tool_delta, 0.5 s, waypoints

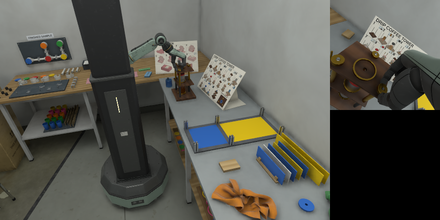R 60 624 1510, 0 100 1, 98 0 19, 10, tips 15 35 149, 24 75 151, 9 54 84, -13 50 74. Base. Camera 885, -4 54 84, 100 7 0

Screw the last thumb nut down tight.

R500500499500500500507t504496500i498505500m500500500r500500500 B500500500
